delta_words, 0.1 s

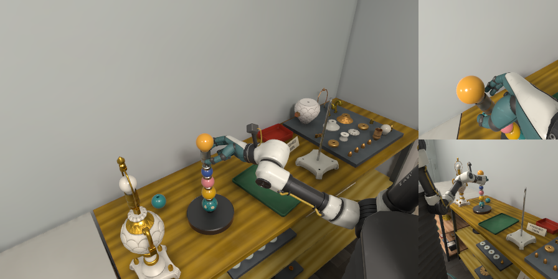R -37 560 706, -92 37 -7, -8 1 100, 50, tips 15 14 124, 24 79 125, 6 80 125, -10 40 66, -21 39 59. Base. Camera 855, -3 58 82, 100 6 0

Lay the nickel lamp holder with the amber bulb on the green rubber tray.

R right 0 tipaway 0 close 4t500506500i500494500m500494500r500500500l500500499 B500500500
